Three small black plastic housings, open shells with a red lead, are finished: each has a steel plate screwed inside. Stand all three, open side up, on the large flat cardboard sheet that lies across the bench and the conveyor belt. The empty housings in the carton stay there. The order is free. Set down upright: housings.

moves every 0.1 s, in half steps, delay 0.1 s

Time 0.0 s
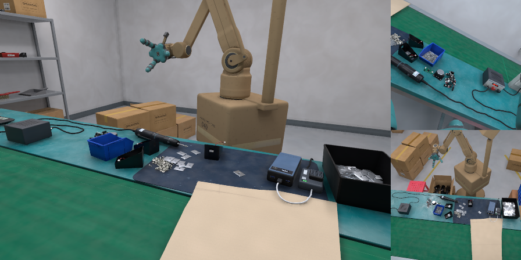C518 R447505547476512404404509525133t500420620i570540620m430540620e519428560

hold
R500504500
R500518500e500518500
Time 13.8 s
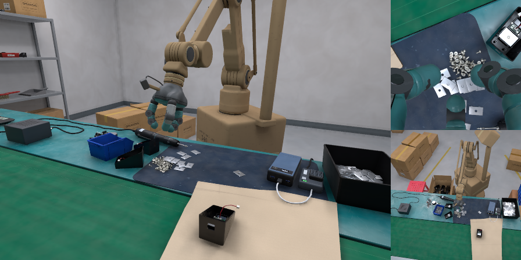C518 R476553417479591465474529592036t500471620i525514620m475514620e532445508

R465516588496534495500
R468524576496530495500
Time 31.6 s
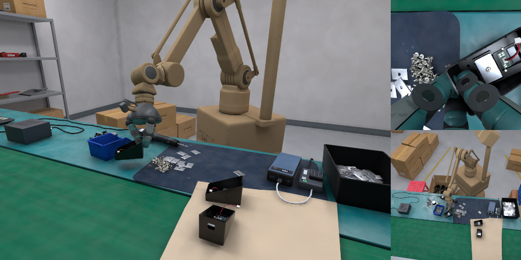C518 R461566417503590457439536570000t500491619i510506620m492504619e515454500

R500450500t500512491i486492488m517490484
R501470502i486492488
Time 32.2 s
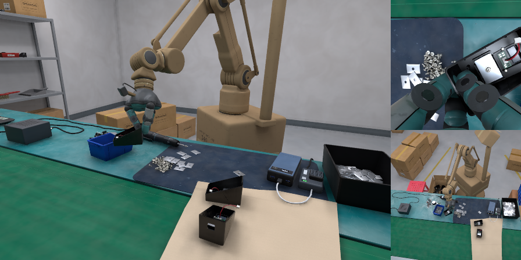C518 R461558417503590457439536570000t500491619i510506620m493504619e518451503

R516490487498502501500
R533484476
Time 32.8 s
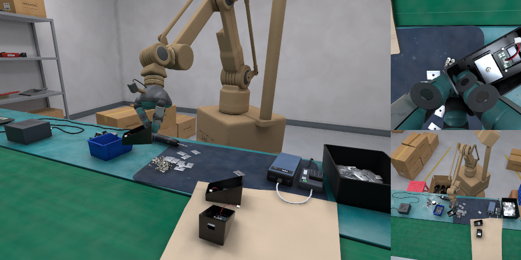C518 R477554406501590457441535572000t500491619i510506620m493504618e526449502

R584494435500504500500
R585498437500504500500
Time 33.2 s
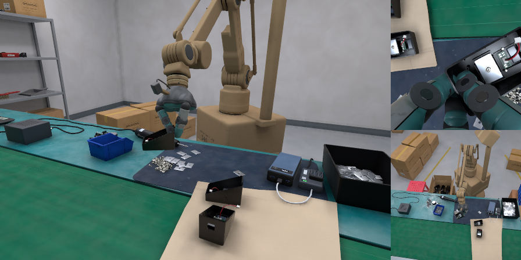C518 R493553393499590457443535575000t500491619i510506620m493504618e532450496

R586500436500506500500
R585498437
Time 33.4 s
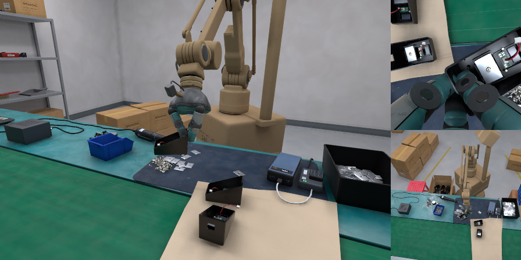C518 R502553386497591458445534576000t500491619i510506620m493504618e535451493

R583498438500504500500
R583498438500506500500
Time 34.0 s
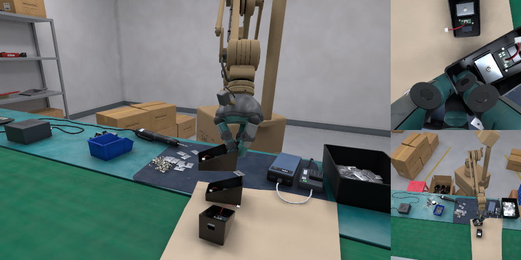C518 R530553365494591459450533580000t500491619i510506620m493504618e545458481

R583502438500506500500
R581510439500506500500
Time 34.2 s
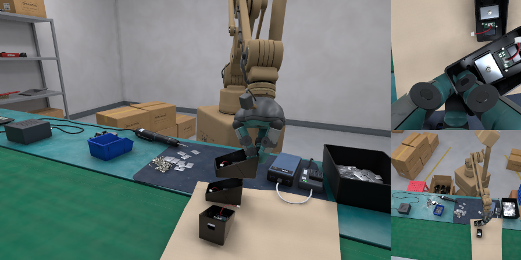C518 R540553358493591459451533581000t500491619i510506620m493504618e549462476

R569532448500504500500
R555556460501504502500
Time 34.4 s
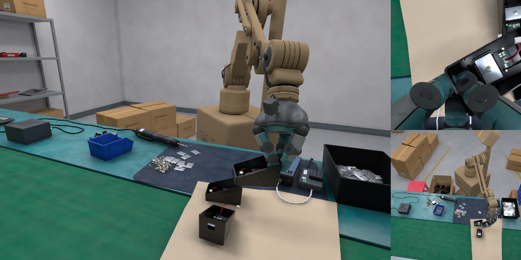C518 R548555351492591459453533582000t500491619i510506620m493504618e552467471

R531568476i485492487
R511568491500502500500
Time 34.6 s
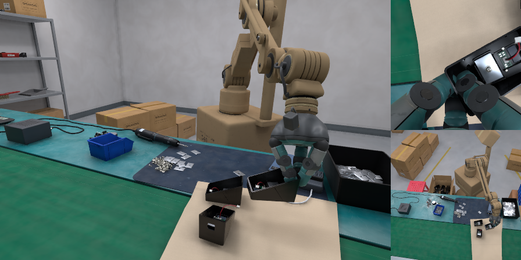C518 R554563347491591460454532583000t500491619i510506620m493504618e554473466

R502556499
R501546502
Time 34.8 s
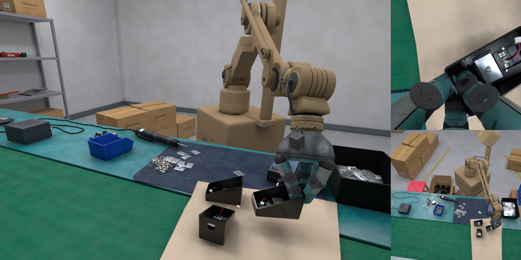C518 R554570347491591460455532583000t500491619i510506620m493504618e554476464

R501534502
R500522500
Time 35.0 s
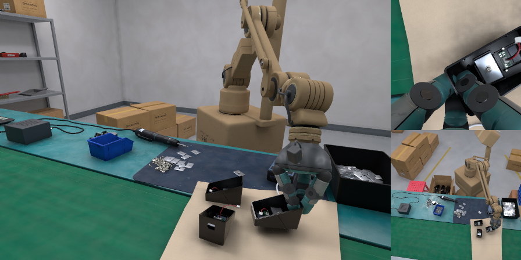C518 R554575347491591460455532583000t500491619i510506620m493504618e554478463

hold
R500502500t500513491i487493490m517490484
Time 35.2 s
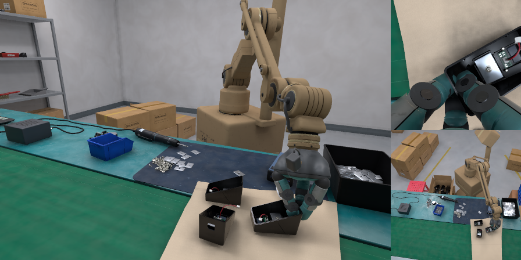C518 R554576347491591460454532583000t500491619i509505620m493504618e554479462

R500504500t500507495i491495492m510494490
Rt500495500i503502498m497502499
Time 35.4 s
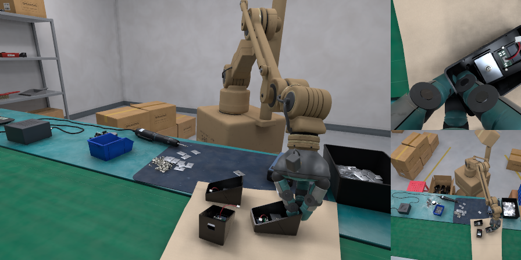C518 R554576347491591460454532583000t500491619i510506620m493504618e554479462

R500504500500500500500t500487501i510506500m487507502
Rt500487501i512507500m486508502
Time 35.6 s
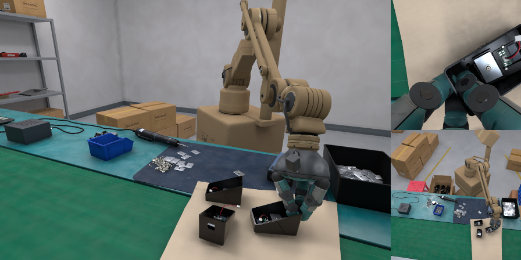C518 R554577347491591460455532583003t500487619i512507620m491505618e554479462

Rt500488501i513508499m485509503
Rt500494500i508505500m491505501
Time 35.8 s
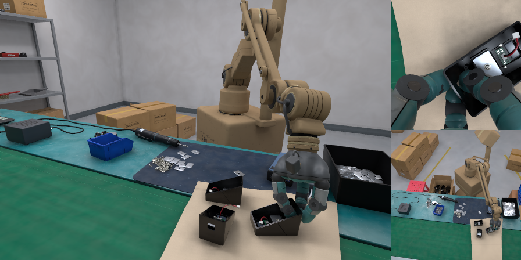C518 R554577347491591460454532583017t500480620i517510619m485509619e554479462

Ri503502500m496502500
hold
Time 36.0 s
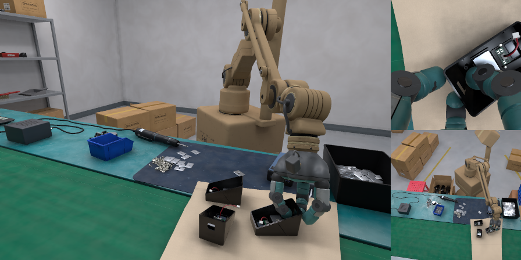C518 R554577347491591460454532583028t500476620i522513619m479512620e554479462

hold
R500478500
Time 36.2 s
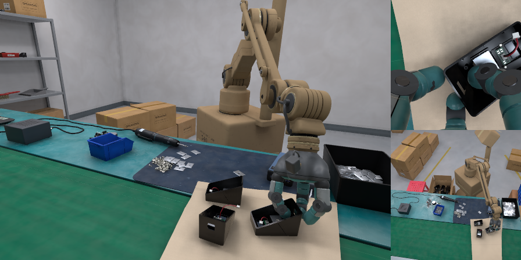C518 R554577347491591460454532583028t500476620i522513619m479512620e554479462

R500454500t500498500i501501500m498501500
R499436503t500494500i504502500m495503500
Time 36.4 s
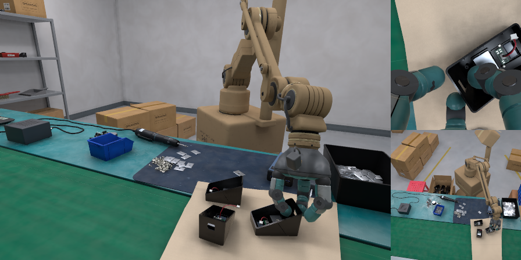C518 R554572347491591460454532583029t500476620i522513619m479512620e554477464

R500424504t500491500i507504500m492505500
R500414515t500489500i509505500m490506500
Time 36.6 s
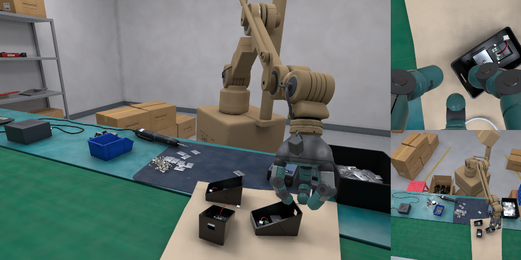C518 R554562348491591460455532583039t500470620i525515619m475515619e554473467

R501412530t500488500i511506500m489506500
R501424545t500488500i511507500m489506500
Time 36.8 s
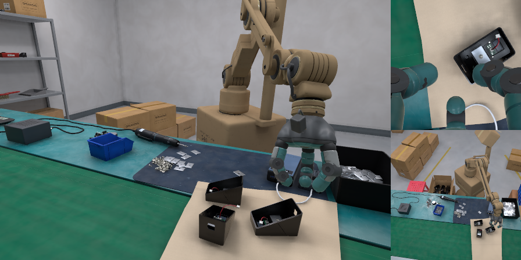C518 R554554350491591460455532583048t500464620i529517619m470517619e554467472

R501440556t500488500i512507500m489507500
R502456558t500488500i512507500m489507500
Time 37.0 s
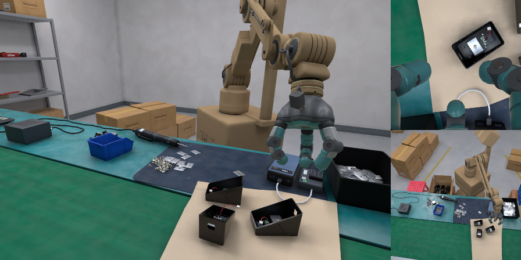C518 R554548356491591460454532583062t500457620i536521619m465520619e554460478

R502470553t500488500i511507500m488507500
R501480545t500488500i511506500m488507500
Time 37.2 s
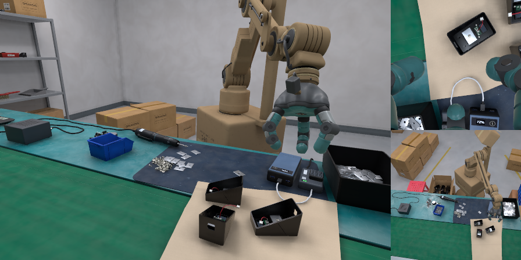C518 R555544363491591459454532583080t500449620i543525619m457525620e554456484

R499484535t500488500i511506500m489507500
R499490520t500488500i511507500m489506500
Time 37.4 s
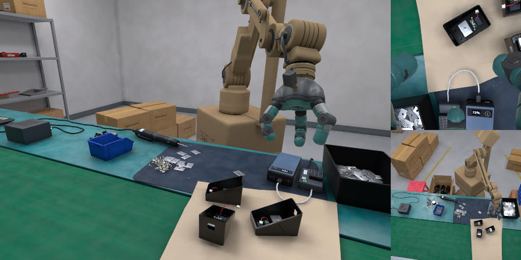C518 R555542366491591459454532583091t500443620i548528619m452528620e554453487

Rt500488500i511507500m489506500
Rt500488500i511507500m489506500
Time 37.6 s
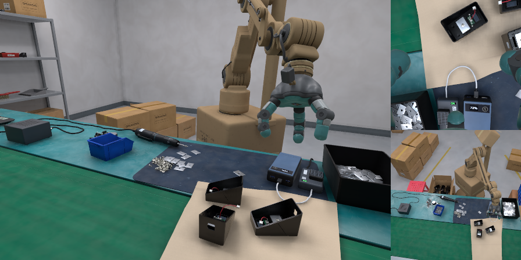C518 R555542367491591459454532583105t500436620i554531620m446531620e554453488

Rt500488500i511506500m489506500
Rt500489500i511506500m489506500
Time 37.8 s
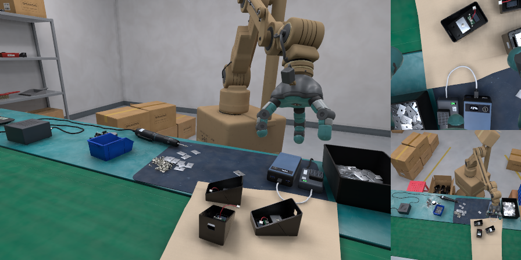C518 R555542367491591460454532583124t500427620i562536620m438536620e554453488

Rt500491500i509505500m491505500
hold
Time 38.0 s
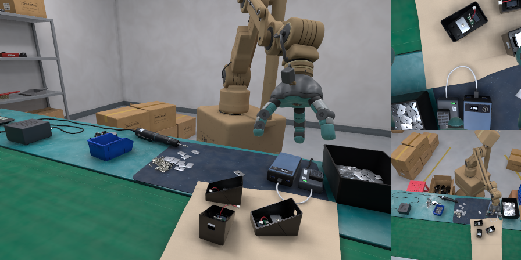C518 R555542367491591460454532583133t500422620i568539620m432539620e554453488

hold
hold
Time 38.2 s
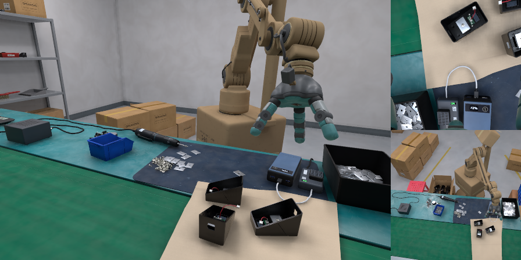C518 R555542367491591460454532583133t500420620i570540620m430540620e554453488

hold
hold
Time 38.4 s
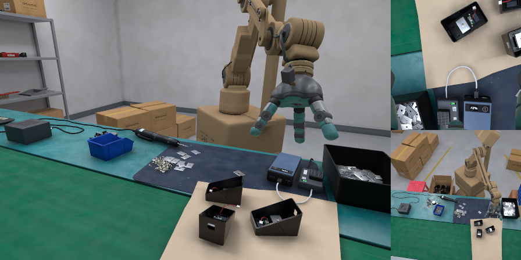C518 R555542367491591460454532583133t500420620i570540620m430540620e554453488

hold
hold
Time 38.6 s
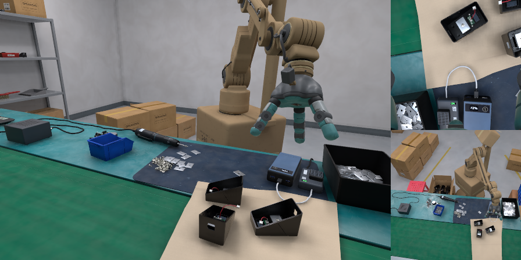C518 R555542367491591460454532583133t500420620i570540620m430540620e554453488

hold
hold
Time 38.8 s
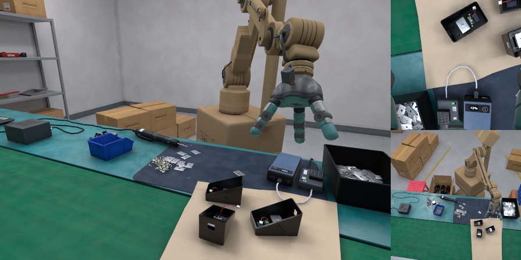C518 R555542367491591460454532583133t500420620i570540620m430540620e554453488

hold
hold
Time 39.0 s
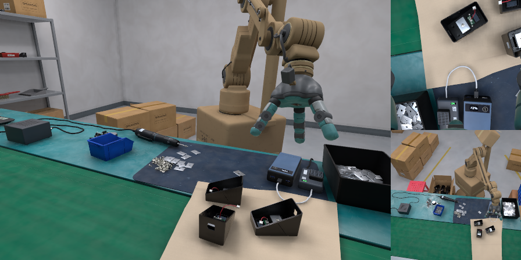C518 R555542367491591460454532583133t500420620i570540620m431540620e554453488

done
